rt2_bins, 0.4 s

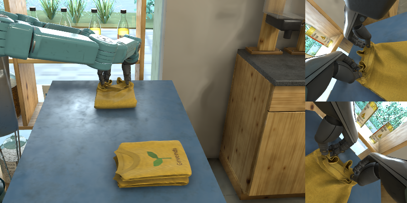R 650 -66 864, 3 -6 -100, 60 80 -3, 0, tips 18 42 123, 21 57 126, 5 55 126. L 560 -3 863, -11 -3 -99, -95 -31 11, 0, tips 18 -44 123, 22 -58 126, 4 -49 122. Base. Camera -195 -1051 1417, 64 62 -45, 71 -70 5

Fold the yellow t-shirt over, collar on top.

0 135 136 119 127 127 126 255 128 128 128 128 128 128 128 128 128 134 136 118 127 132 129 255 128 128 128 128 128 128 128 128 128 128 128 128
